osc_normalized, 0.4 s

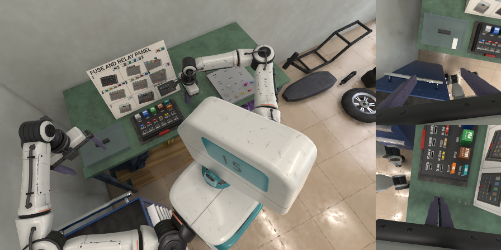R 467 -242 925, 3 9 -100, 95 -32 0, 4. L 468 283 1116, 0 0 -100, 0 -100 0, 128. Base. Camera 25 133 1822, 34 -27 -90, -71 -70 -5

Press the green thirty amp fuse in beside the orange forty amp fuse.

[0.131, 0.465, -0.025, 0.000, 0.000, 0.000, 1.00, 0.000, 0.000, 0.000, 0.000, 0.000, 0.000, -1.00, 0.000, 0.000, 0.000]
